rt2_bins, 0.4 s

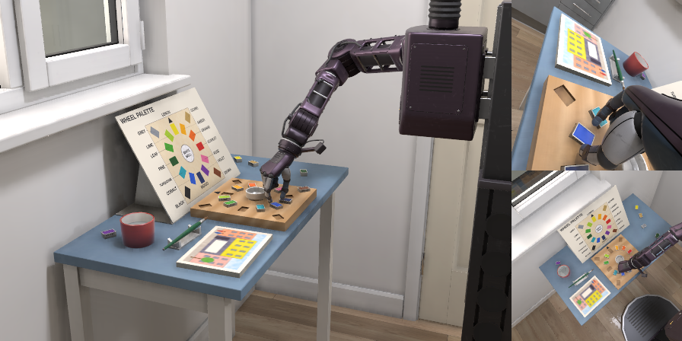R 430 -17 53, 0 0 -100, 53 85 0, 16, tips 12 20 104, 14 60 105, 6 37 54, -8 35 48, -18 35 43. Base. Camera -98 1393 623, 36 -88 -31, -92 -38 -1

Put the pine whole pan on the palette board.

0 136 62 135 128 128 103 192 128 127 128 128 129 128 127 128 131 128 128 131 129 126 131 128 128 128
